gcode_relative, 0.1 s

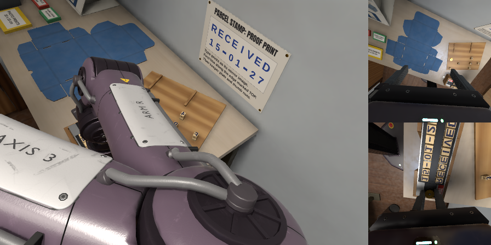R 271 -249 90, 0 0 -100, 100 2 0, 23. L 571 152 396, 0 0 -100, 9 -100 0, 110. Base. Camera 145 -501 635, 51 34 -79, 64 -76 8

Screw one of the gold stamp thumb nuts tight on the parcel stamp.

T1 G91 G1 X0.1 Y0.0 Z0.0 A0.2 B0.3 C-7.8 S0.0
